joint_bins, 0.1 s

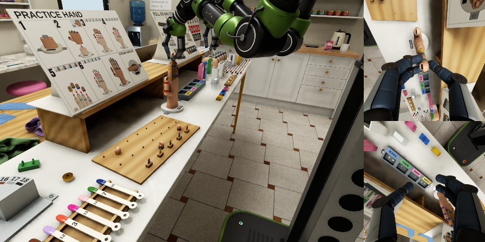R joints 17 5 119 -17 -87 -159, 494 -379 271, 0 0 -100, -73 68 0, 45, tips 0 -31 146, 12 31 147, -12 31 147. L joints -39 23 88 -22 -68 -151, 581 -124 250, 13 -3 -99, 97 -18 14, 8, tips 0 14 145, 12 -12 145, -12 -9 144. Torso joints 814. Base. Camera 170 727 433, 34 -82 -46, -92 -40 4

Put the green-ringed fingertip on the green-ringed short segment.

128 128 128 128 128 128 91 128 128 128 128 128 128 128 128 128 128 128 129 128 128 128 27 128 128 128 128 127 128 128 128 128 128 128 128 128
